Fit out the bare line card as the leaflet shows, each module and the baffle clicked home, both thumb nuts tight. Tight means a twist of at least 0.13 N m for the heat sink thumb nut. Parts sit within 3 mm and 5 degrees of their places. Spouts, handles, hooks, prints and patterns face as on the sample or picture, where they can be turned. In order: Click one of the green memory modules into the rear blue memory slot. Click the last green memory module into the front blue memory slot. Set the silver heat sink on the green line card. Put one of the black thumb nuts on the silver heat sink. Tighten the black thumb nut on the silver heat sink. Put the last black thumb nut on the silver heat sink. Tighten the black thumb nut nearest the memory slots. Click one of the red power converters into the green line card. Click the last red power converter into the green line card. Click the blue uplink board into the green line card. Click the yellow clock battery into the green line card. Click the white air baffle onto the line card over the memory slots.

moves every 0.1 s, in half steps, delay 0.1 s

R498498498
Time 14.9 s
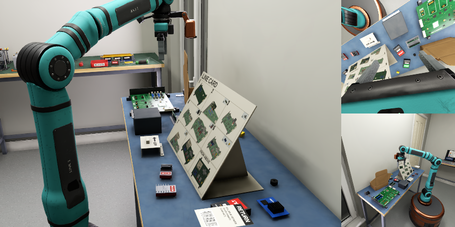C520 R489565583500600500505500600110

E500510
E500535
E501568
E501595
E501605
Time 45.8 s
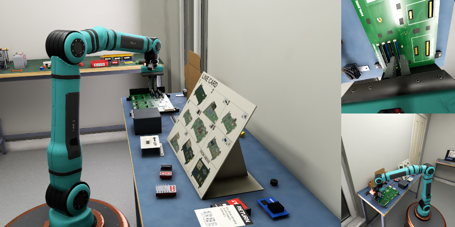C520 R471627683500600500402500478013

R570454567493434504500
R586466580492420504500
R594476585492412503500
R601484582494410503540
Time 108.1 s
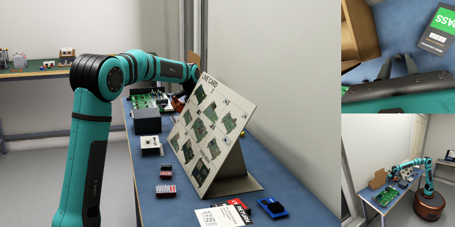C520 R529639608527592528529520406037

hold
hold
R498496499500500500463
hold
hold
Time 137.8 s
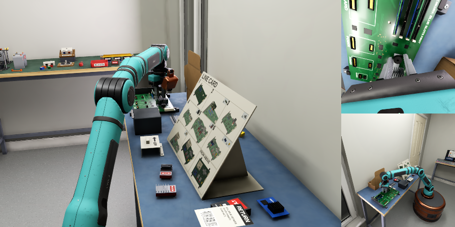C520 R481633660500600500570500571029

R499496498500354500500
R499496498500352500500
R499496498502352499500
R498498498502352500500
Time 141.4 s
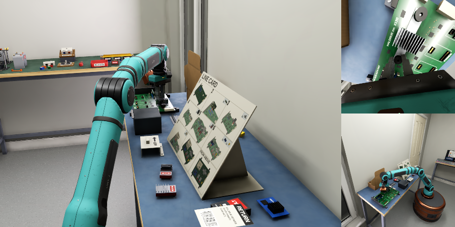C520 R481633660500600500425500434021

R498496499500650500500
R498496499500648500500
R498496500500648500500
R498496498500650500500
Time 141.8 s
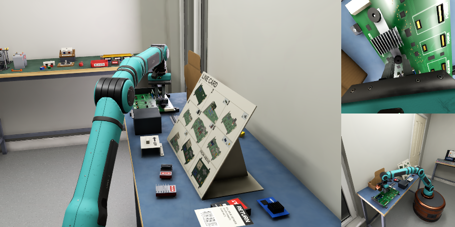C520 R481633660500600500401500511021

R498496498500650500500
R499496498500650500500
R499496498500650500500
R499496499500650500500
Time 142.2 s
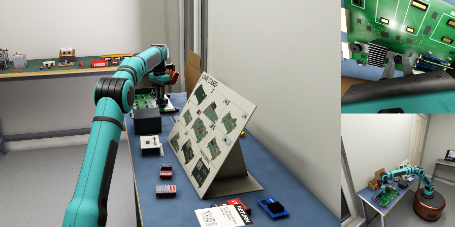C520 R481633660500600500442500581021

R498496499500650500500
R498496499500648500500
R498496498500648500500
R500496498500650500500
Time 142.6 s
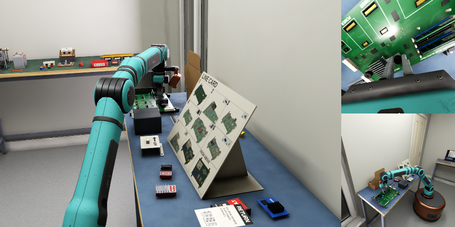C520 R481633660499600500521500598021

R499496498500650500500
R499496498500652500500
R499496499500650500500
R498496499500616500500
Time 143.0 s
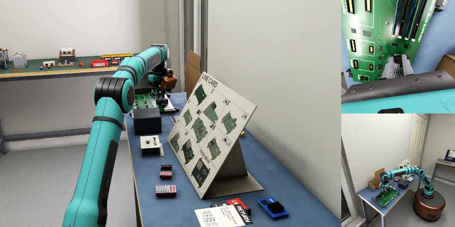C520 R481633660500600500586500551021

R498496499500568500490
hold
hold
hold
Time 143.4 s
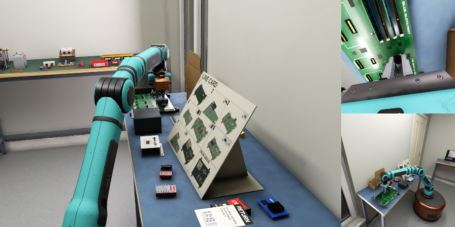C520 R481633660500600501599500514019

hold
hold
hold
R498496498500502500511
hold
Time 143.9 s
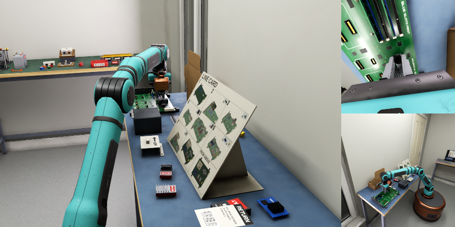C520 R481633660500600500599500513021

hold
R498498498
R498490498
R498470498
R494446485500496498500
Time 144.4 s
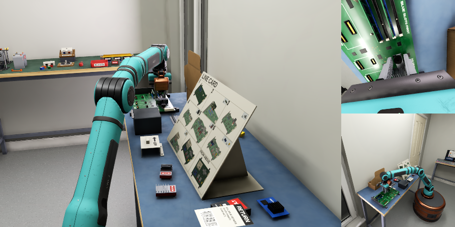C520 R481633660500600500599500513030

R483426458500484498500
R471422426500472500500
R460430393500460500500
R455444375500452500500
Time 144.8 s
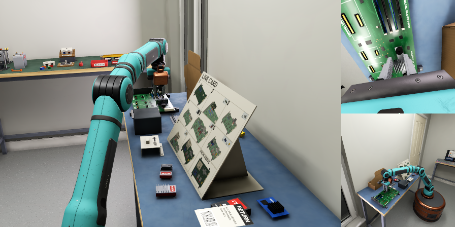C520 R479624655500600500598500519030

R456456365500446500500
R458462360500444500500
R462466358500442500500
R464468356500440500500
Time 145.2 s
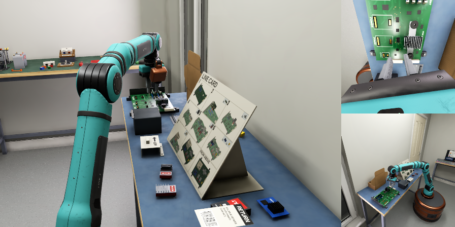C520 R472616635500600501589500546030

R468470355500438500500
R472474354498436499522
R477476353499436499500
R480478352499434499500
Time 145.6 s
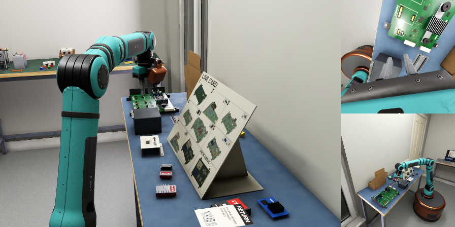C520 R467611609500600501565500576030

R484480351500432500500
R489484351500432500500
R492486352500430500500
R494488352498430501500
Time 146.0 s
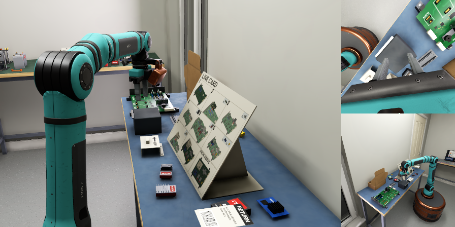C520 R465609588500600501536500593052

R498490351498428501500
R500494350498426500500
R503496349500426498500
R505496350500426498500
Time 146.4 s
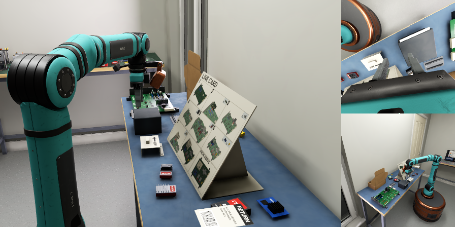C520 R465608564499600500497500600052

R507496350500426498500
R508498352500424500500
R513502352500424500500
R516506352500424500500
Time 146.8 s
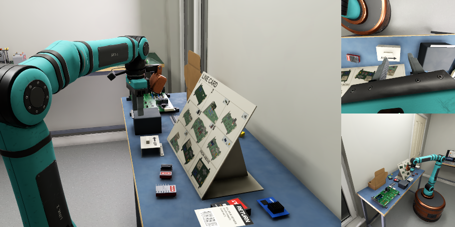C520 R466607540500600500456500590052

R523510354498424499500
R530516355498422499500
R542526362499422499500
R555538372499424498500
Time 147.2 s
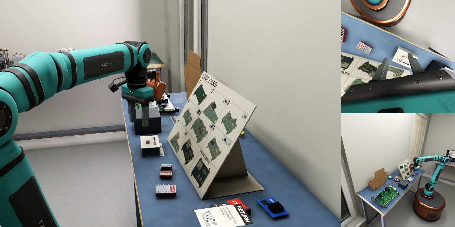C520 R470609516499600500423499564052

R571552389499430498500
R583564408499436498500
R587572425499444498500
R581576441498452499500
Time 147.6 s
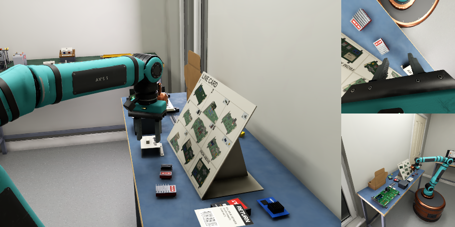C520 R480617497500600500404500528052

R557570462498468498500
R535554479498480498500
R515534491
hold
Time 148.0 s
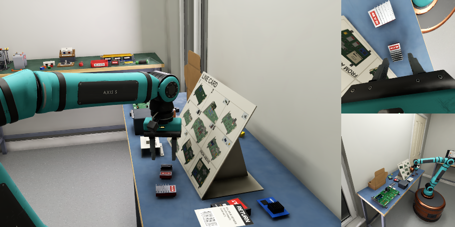C520 R491628489500600500400500506052

hold
R500498500500500500500
hold
hold
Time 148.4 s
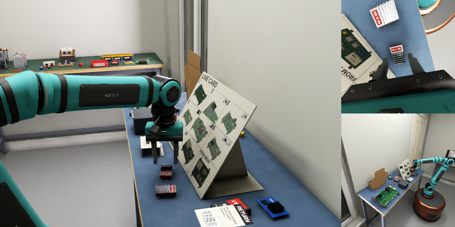C520 R491630489500600499400500505052

hold
hold
hold
R498500502
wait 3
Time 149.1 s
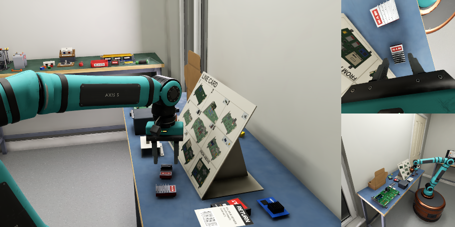C520 R492630489500600500400500505052

R498516500
R498534500
R498546500502500500500
R498546500
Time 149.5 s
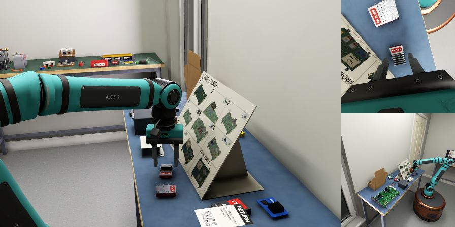C520 R492634489500600499400500505052

R498534500
R498522500
hold
hold
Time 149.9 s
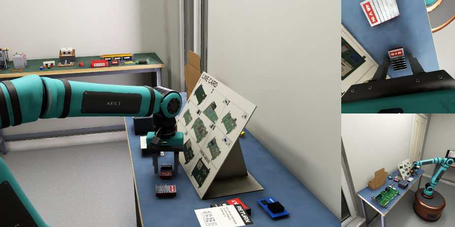C520 R492639489500600500400500505052

hold
R498498500500500500460
R498498500500500500460
R498498500500500500460
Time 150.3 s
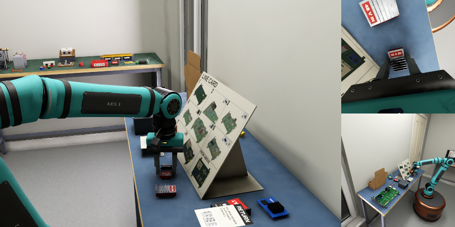C520 R492640489500600500400500505036

R498498500500500500490
R500498500500500500490
R500498500500500500490
hold
R498498500
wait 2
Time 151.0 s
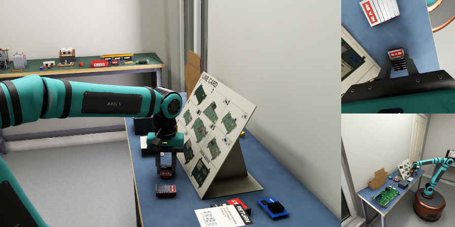C520 R492640489500600500400500505036

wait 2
R496476504
R495454514500504500500
R490432543500510500500
R484420573500516500500
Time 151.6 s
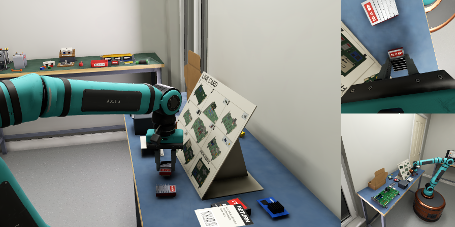C520 R491634491500600500400500507036

R477422602500522500500
R473426619500524500500
R469432629500528500500
R471438634500528500500
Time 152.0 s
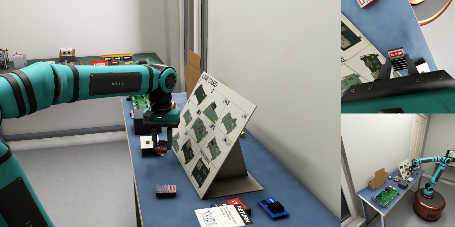C520 R488623506500600500402500517036

R470442636500530500500
R469446637502530500500
R469450638502532501500
R468454637503532501500
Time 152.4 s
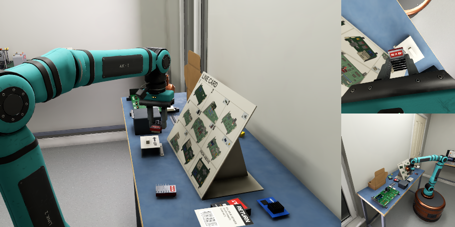C520 R484614528501600499406501533036

R468458641501534502500
R467464641500534500500
R468470643500534500500
R467478642502534499500
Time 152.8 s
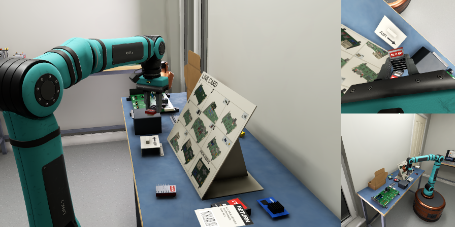C520 R479608551500600499414500551036

R466484643503536501500
R467490642503536501500
R468496643501536502500
R467502644500536500500
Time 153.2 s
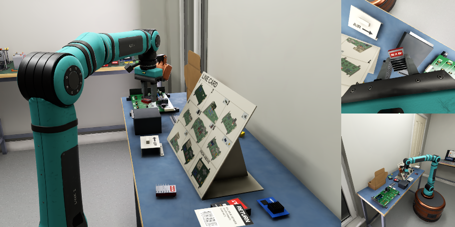C520 R474605574500600500426500567036

R468508643500536500500
R466514642500536500500
R468518641503534500500
R468522639503534500500
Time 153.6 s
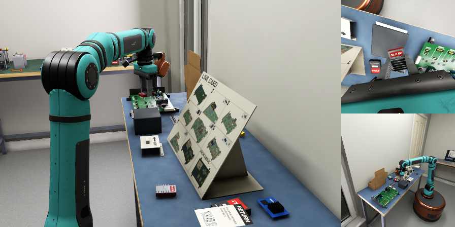C520 R469607598500600499441501580036

R467528641502532501500
R467534638500532500500
R467542638500530500500
R469546635500528500500
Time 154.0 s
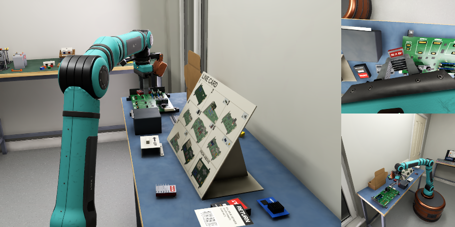C520 R464612621500600500456500590036

R470550633500528500500
R470554630502528501500
R471558626502526501500
R474560613503524499500
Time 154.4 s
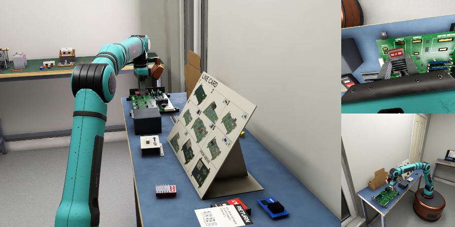C520 R460621643500600499471501596036

R479558583501516498500
R485550552500510500500
R493532523
R498514508502502500500
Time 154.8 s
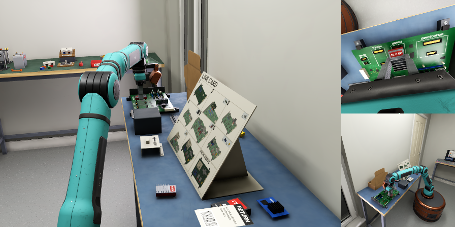C520 R457630656500600499480501598036

hold
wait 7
R496496497
hold
hold
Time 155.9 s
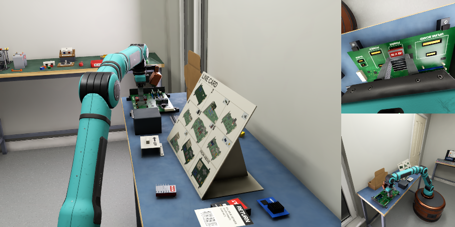C520 R457632657500600500481500598036

R498500498
R499504496
R499508496
R498510498
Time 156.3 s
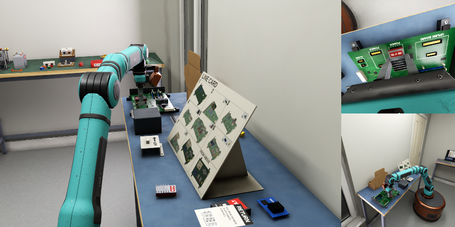C520 R456632657500600500481500598036

R498512498
R498514500
R498514498
R498514498
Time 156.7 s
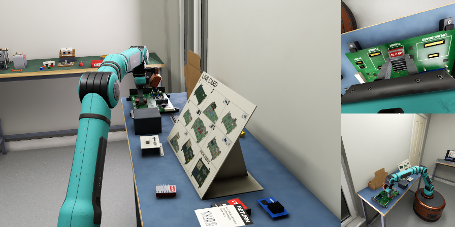C520 R457634657500600500481500598036

R498520498
R498526498
R498530498
R498536498
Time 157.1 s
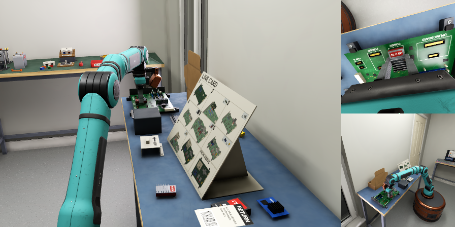C520 R457634657500600501481499598036

R498536498
hold
R498530498
R498522498
R498516498
R498508498
R498502498
R498496498
R498494498
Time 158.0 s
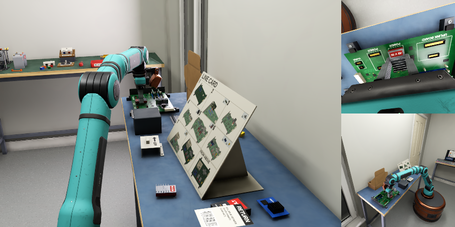C520 R457635657500600501481499598036

hold
hold
hold
R498494498500500500510
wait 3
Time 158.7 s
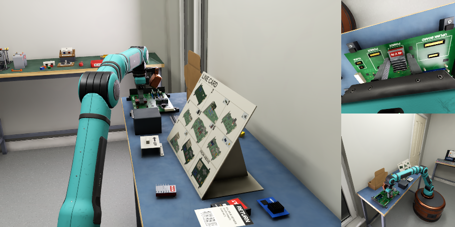C520 R457634657500600501481499598046

R496486497
R496464497
R499440484500502500500
R505420462500508500500
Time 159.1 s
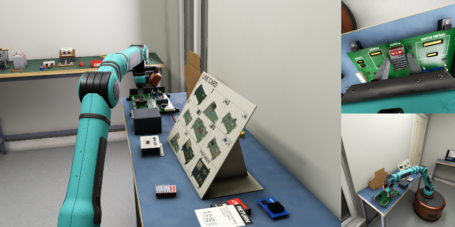C520 R456631657500600500481500598046

R512420429500516500500
R517430395500522500500
R520446372500526500500
R522458360500530500500
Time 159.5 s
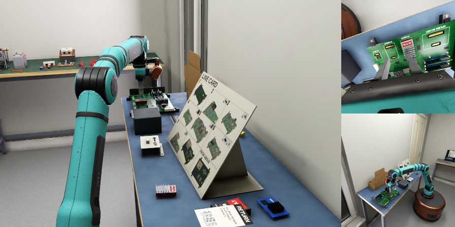C520 R459620645500600500489500599046

R523464355500532498500
R525468353498534498500
R526468352498534500500
R525470353498534500500
